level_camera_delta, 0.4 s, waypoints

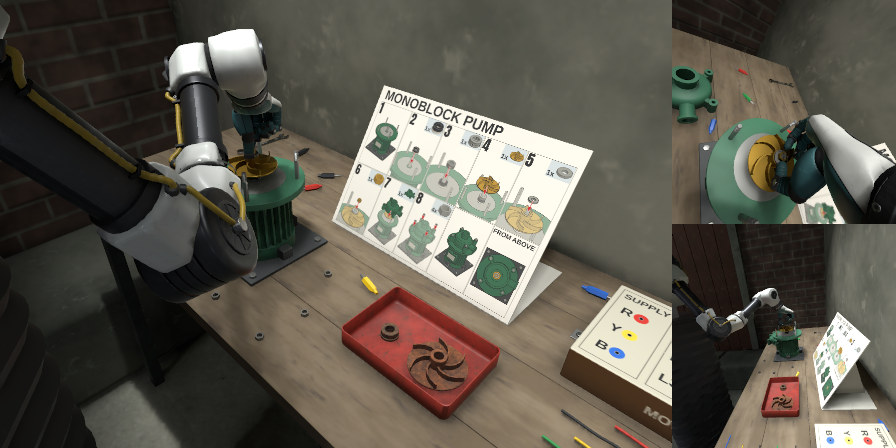R -153 391 796, 1 100 -1, -2 1 100, 9, tips 18 30 106, 18 64 108, 7 43 74, -10 41 66, -21 39 60. Base. Camera 592, -1 57 82, 100 1 0

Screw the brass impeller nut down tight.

R499500501500441501500t500500500i500500500m500500500r500500500l500500500 B500500500
